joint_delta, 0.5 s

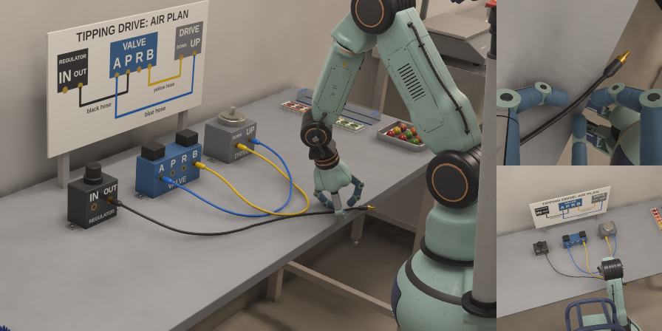R joints 28 27 129 143 -33 27, 221 -247 855, -33 -27 -90, -90 39 21, 29, tips 0 -22 132, 20 12 133, -19 11 132. Torso joints 268. Base. Camera 76 1590 1769, 19 -89 -41, -96 -25 9

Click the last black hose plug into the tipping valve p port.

R500503499498501503486t500507501i493495500m507496500 B500500500
